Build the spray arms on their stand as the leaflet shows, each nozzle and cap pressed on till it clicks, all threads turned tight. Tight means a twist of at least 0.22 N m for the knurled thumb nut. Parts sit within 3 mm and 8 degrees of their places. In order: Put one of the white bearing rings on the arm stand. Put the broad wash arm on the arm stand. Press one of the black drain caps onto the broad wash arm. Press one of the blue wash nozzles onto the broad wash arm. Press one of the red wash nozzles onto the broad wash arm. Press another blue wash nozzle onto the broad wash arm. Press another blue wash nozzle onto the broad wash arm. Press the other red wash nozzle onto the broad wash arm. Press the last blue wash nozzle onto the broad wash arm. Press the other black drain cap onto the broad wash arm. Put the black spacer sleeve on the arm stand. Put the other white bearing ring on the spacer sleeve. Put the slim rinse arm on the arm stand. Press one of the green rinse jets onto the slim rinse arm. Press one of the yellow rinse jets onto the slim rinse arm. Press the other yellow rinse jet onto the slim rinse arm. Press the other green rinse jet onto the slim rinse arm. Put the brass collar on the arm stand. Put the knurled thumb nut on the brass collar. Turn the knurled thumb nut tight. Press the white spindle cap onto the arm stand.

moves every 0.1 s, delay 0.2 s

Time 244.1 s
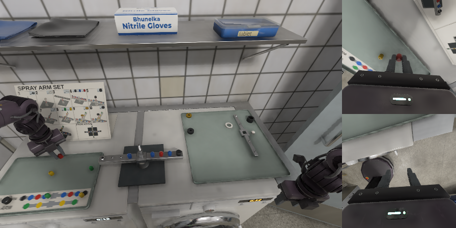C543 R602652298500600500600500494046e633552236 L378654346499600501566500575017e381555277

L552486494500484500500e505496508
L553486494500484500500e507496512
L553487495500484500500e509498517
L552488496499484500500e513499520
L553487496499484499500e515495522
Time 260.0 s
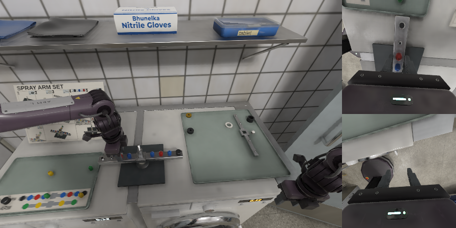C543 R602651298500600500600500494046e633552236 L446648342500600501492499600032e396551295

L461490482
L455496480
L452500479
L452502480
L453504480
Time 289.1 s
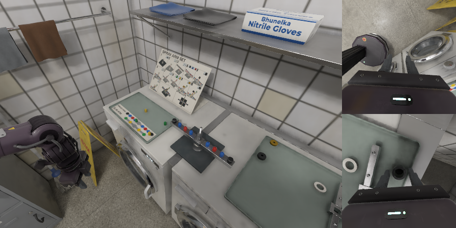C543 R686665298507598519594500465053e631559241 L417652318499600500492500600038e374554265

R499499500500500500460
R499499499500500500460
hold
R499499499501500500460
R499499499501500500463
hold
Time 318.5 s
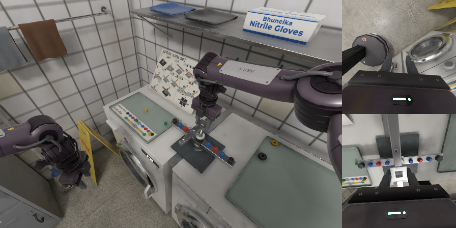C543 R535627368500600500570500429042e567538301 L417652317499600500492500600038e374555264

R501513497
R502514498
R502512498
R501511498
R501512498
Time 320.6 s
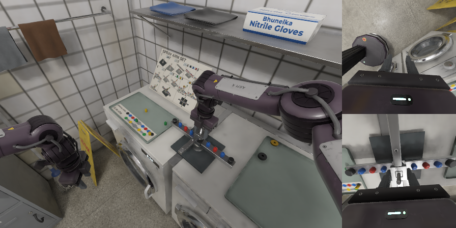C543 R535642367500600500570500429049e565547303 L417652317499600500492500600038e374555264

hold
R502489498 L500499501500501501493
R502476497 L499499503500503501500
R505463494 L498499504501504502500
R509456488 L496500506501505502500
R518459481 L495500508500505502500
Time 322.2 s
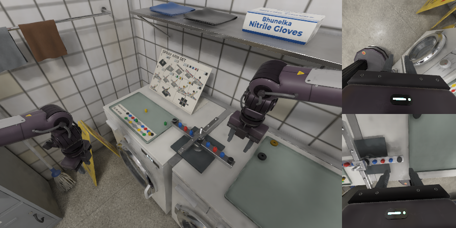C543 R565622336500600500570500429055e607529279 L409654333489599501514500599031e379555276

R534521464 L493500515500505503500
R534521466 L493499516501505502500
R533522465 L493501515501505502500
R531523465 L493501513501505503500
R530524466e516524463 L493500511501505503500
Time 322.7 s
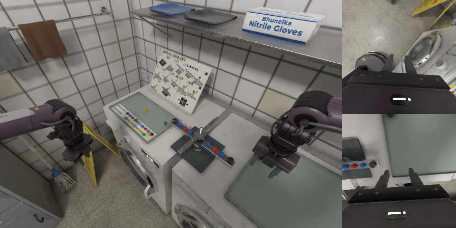C543 R583633317500600500570500429055e623537260 L404655342486599503523500597031e382554281

R529525469e513526464 L495500509501505502500
R525526473e508523471 L496500508501505502500
R516523483 L497500506501504502500
R506519493 L498500504501503501500
R501510499 L499500502501502501500
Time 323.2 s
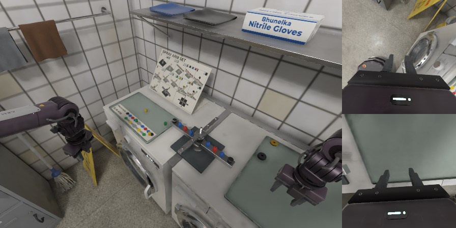C543 R599647300499600500570500429055e631550240 L401655349482598506533500594031e384554285

R499503499 L499500500
hold
hold
hold
hold
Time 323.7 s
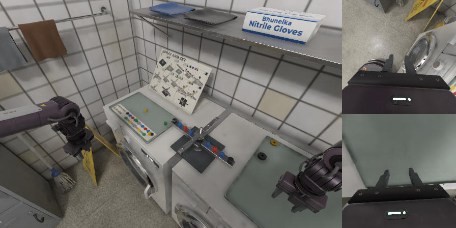C543 R601652298500600500570500429055e631551239 L401656350480598508536500593031e385554286

R500499501
R499499501 L499499500
hold
hold
hold
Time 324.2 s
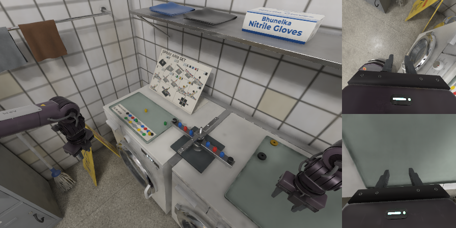C543 R600652299500600500570500429055e631551239 L401655350480598508536500593031e385554286

B501502497
B504508486
B508516472
B512524458
L497502500 B516530446
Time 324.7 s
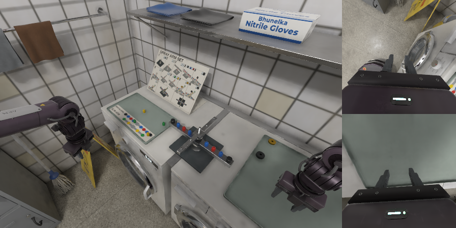C543 R600652299500600500570500429055e631551241 L400655351480598508536500593031e384554285

B520535437
B521538432
B521540429
B521539429
B520536433
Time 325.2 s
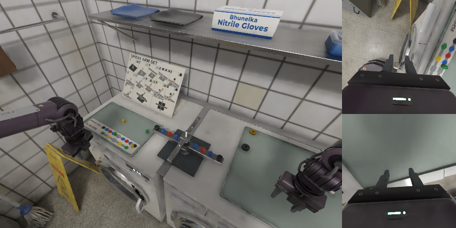C543 R599652298500600500570500429055e632551241 L399656349480598508536500593031e384554280

B517533440
B515528449
B512522461
B507514475
B502506489
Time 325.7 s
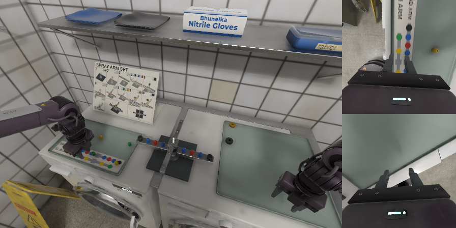C543 R601652299500600500570500429055e633551240 L401656350481598508536500593031e386554283

hold
hold
hold
hold
hold
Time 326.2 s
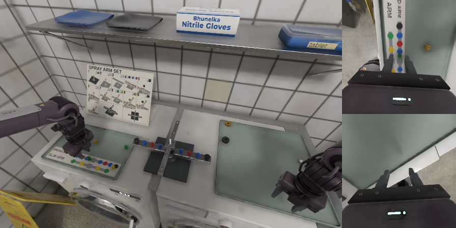C543 R600652299500600500570500429055e631551240 L400655350480598508536500593031e384554286

L499500499
hold
hold
hold
L503508499
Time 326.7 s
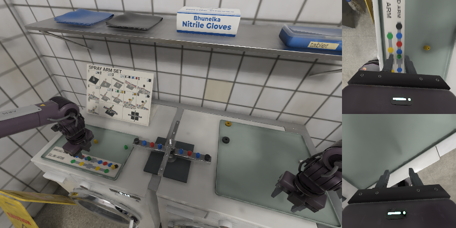C543 R600652299500600500570500429055e631551239 L400656350480598508536500593031e385554286

L505517499
L503520499
L501517499
L501512498
L500507498
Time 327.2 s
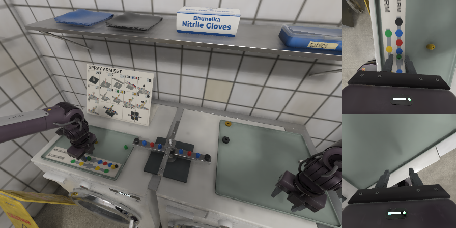C543 R600652299500600500570500429055e631551239 L402663350480598507536500593031e386556287

hold
L500500499
L500500499500500500469
hold
hold
hold
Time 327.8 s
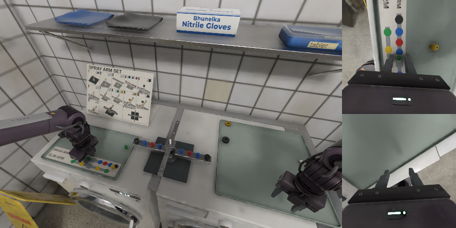C543 R600652299500600500570500429055e631551239 L402666350480598507536500593031e387558289

hold
hold
L500498499500501500500
L502491499500505500500
L507483499500509500500
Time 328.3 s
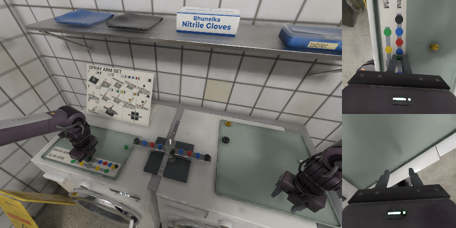C543 R600652299500600500570500429055e631551239 L402666350480598507536500593015e387558289

L521478498500513500500
L536478496500515500500
L546480496500517500500e509492511
L550482496500517500500e513491515
L550483498500517500500
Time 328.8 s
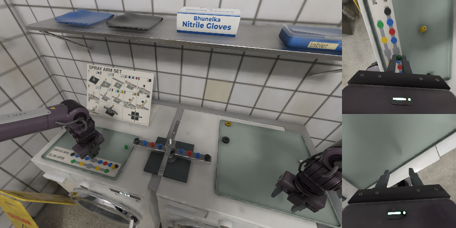C543 R600652299500600500570500429055e631551240 L414656349482598512555500583015e387555288

L551484501500517500500
L550484505500517500500
L549483509500517500500
L549483513499517499500e532490524
L548483515499517499500e534491523
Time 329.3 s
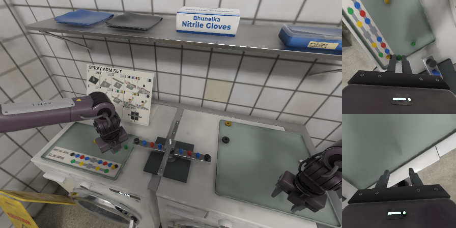C543 R600652299500600500570500429055e631551239 L441647351487598517580500561015e395551297

L547483518500517500500e535493521
L546484519501517500500
L546484521501517499500
L545483522500517499500
L545483523500517500500
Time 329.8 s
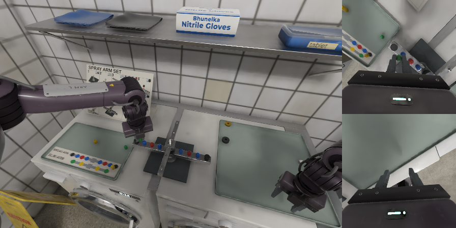C543 R600652299500600500570500429055e631551239 L468638360493598520595501532015e412546308

L544484523501517500500
L544484523501517499500
L544484522501517499500
L542486521501517500500
L537489519500516500500
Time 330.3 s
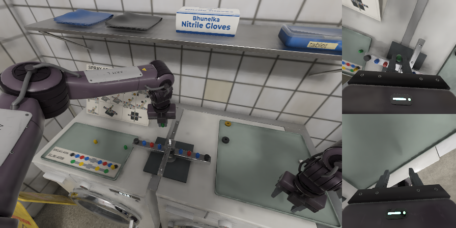C543 R600652299500600500570500429055e631551239 L493630374500598521600500499015e434543314

L526497513500514500500
L513504506501511499500
L503504502501506499500
hold
hold
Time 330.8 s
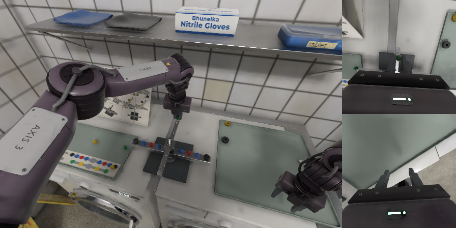C543 R600652299500600500570500429055e630551239 L508628382505598520596500474015e453544314

hold
hold
hold
hold
L497500497
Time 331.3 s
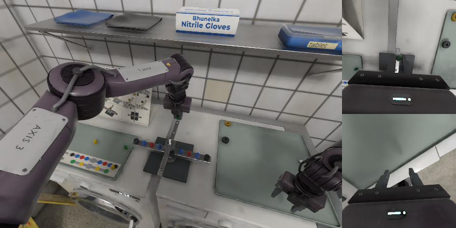C543 R600652299500600500570500429055e630551239 L508628382506598520596500473015e454544314

hold
hold
hold
hold
L497503500
L496510502
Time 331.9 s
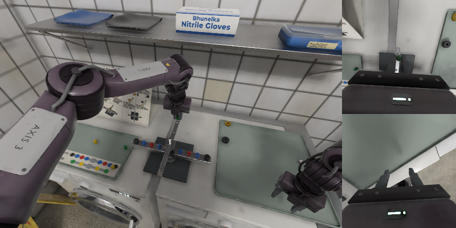C543 R600652299500600500570500429055e631551239 L508628382506598520596500473015e453544315

L496513502
L497511500
L498508499
L499505498
L499503498
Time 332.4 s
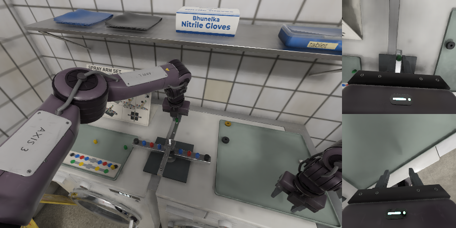C543 R600652299500600500570500429055e631551239 L507633383506598520596500473015e454547315

L498503498
L498507499498500501500
L498510499494500502500
L499512499492500502500
L500515498491500502500
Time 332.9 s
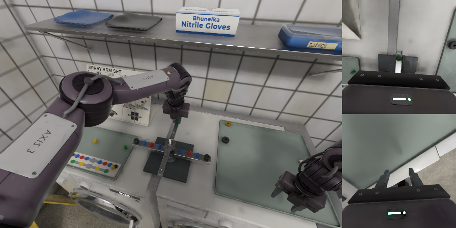C543 R600652299500600500570500429055e631551239 L507637383505598518596500473015e456549315

L500511498493500502500
L500504498497501502500
L498505498
L497505497499500500500
hold
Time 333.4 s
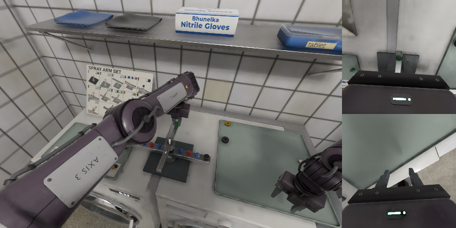C543 R600652299500600500570500429055e630551240 L507641384501600505596500473015e477560308

hold
L498504497
hold
hold
L498505496
